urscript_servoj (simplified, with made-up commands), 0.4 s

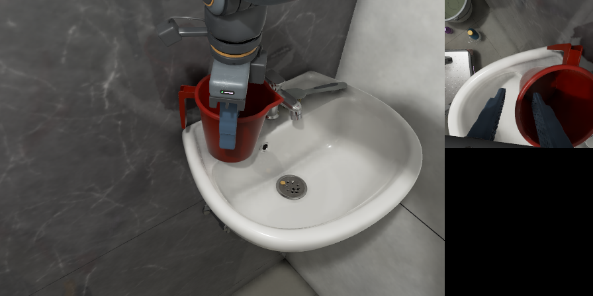R joints -21 19 104 -5 52 124, 584 195 1044, 11 -2 -99, 98 -17 12, 44. Torso joints 641. Camera 72 251 1543, 68 -6 -73, -5 -100 4
servoj([-0.3743, 0.3261, 1.8107, -0.0797, 0.9083, 2.1679])
rq_move(167)
set_torso([0.641])

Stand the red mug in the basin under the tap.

servoj([-0.3746, 0.3301, 1.8153, -0.0806, 0.8981, 2.1692])
rq_move(247)
